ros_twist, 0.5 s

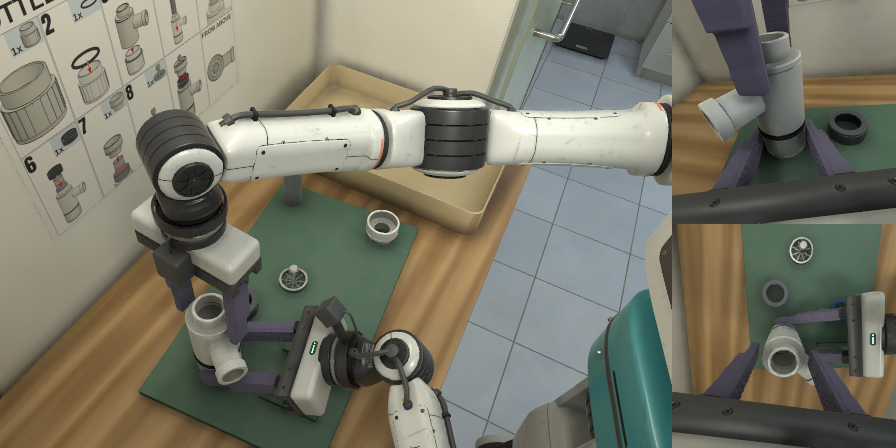R 595 -44 132, 0 0 -100, -93 36 0, 72. L 593 -44 31, 91 -6 -42, -6 -100 0, 58. Base. Camera 423 278 711, 7 -65 -75, -98 -18 7

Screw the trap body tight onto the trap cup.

right_twist: {linear: {x: 0.000, y: 0.000, z: 0.000}, angular: {x: -0.01, y: -0.01, z: 2.00}}
right_gripper: {position: 0.072}
left_twist: {linear: {x: 0.000, y: 0.000, z: 0.000}, angular: {x: 0.00, y: 0.00, z: 0.00}}
left_gripper: {position: 0.048}
cmd_vel: {linear: {x: 0.000, y: 0.000}, angular: {z: 0.000}}
